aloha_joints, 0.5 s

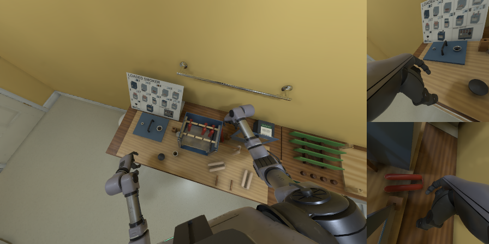R joints 5 25 78 32 -78 -37, 380 -450 72, -42 -22 -88, 75 47 -47, 47, tips 15 4 125, 24 88 126, 5 43 74, -11 40 66, -27 37 59. L joints -22 1 114 11 -54 10, 362 237 126, 2 -27 -96, -99 -13 1, 36, tips 15 -11 124, 24 -81 126, 5 -43 74, -11 -40 66, -27 -38 59. Torso joints 708. Base. Camera 213 -19 935, 34 -12 -93, -33 -94 0
[-0.376, 0.025, 1.987, 0.188, -0.947, 0.181, 0.38, 0.015, -0.011, 0.124, 0.024, -0.081, 0.126, 0.005, -0.043, 0.074, -0.011, -0.040, 0.066, -0.027, -0.038, 0.059, 0.082, 0.433, 1.358, 0.553, -1.357, -0.652, 0.49, 0.015, 0.004, 0.125, 0.024, 0.088, 0.126, 0.005, 0.043, 0.074, -0.011, 0.040, 0.066, -0.027, 0.037, 0.059, 0.708, 0.000, 0.000, 0.000]

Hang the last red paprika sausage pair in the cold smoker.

[-0.376, 0.025, 1.987, 0.188, -0.948, 0.181, 0.38, 0.015, -0.010, 0.124, 0.023, -0.081, 0.126, 0.005, -0.043, 0.074, -0.011, -0.040, 0.065, -0.027, -0.038, 0.059, 0.167, 0.483, 1.229, 0.991, -1.394, -0.915, 0.49, 0.015, 0.004, 0.125, 0.024, 0.089, 0.126, 0.005, 0.043, 0.074, -0.011, 0.040, 0.066, -0.027, 0.037, 0.059, 0.708, 0.000, 0.000, 0.000]
